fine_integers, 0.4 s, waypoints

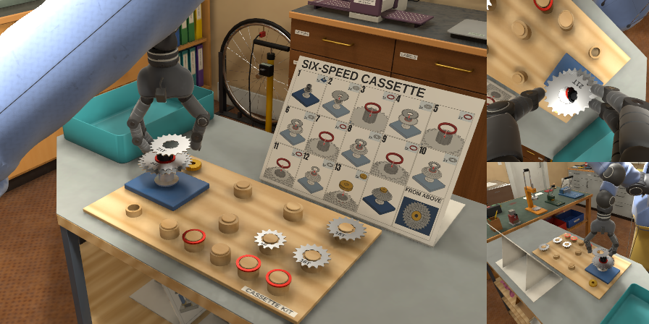R 691 -374 143, 5 0 -100, -18 98 -1, 81, tips 0 -53 177, 15 51 178, -15 51 178. Base. Camera -315 -760 691, 85 19 -49, 23 -97 1
69136,-37401,14262,-2759,30789,-125,8135,0,-5317,17690,1517,5058,17803,-1517,5077,17783,0,0,0

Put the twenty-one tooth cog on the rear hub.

70274,-35552,12938,-2763,30725,-22,6648,0,-4781,17677,1517,4797,17798,-1517,4525,17768,4,7,1
